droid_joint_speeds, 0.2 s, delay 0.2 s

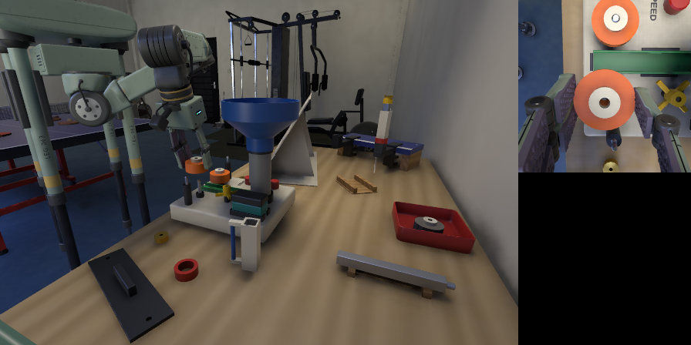R joints -58 116 88 106 70 100 23, 669 72 136, -10 26 -96, 94 34 -1, 51. Torso joints 614. Base. Camera 1183 -251 313, -65 68 -34, 73 69 0

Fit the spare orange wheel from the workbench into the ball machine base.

[0.01, 0.00, 0.01, 0.00, 0.00, 0.00, -0.01, 0.65, 0.000, 0.000, 0.000, 0.00]
